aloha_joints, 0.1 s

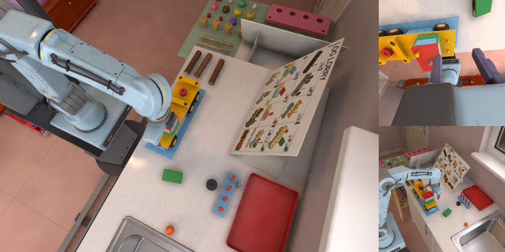R joints 6 14 10 102 -24 77 -23, 502 20 176, 0 0 -100, 12 -99 0, 53. Torso joints 484. Base. Camera 709 -151 769, -21 32 -92, 90 42 -6
[0.097, 0.239, 0.176, 1.773, -0.426, 1.337, -0.404, 0.74, 0.484, 0.000, 0.000, 0.000]

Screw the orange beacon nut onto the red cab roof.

[0.189, 0.313, 0.151, 1.722, -0.422, 1.308, -0.588, 0.68, 0.484, 0.000, 0.000, 0.000]
